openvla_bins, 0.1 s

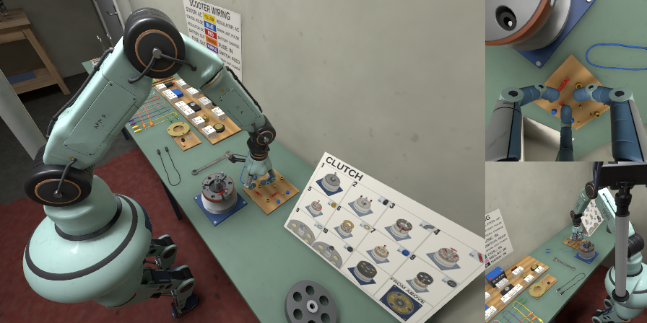R 54 81 841, 1 69 72, 64 -56 53, 23, tips 0 -20 133, 17 10 132, -17 10 132. Base. Camera 736, -2 -68 -73

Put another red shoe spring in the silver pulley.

129 133 133 129 131 131 42 128 128 128 128 128 128 128 128 128 128 128 128
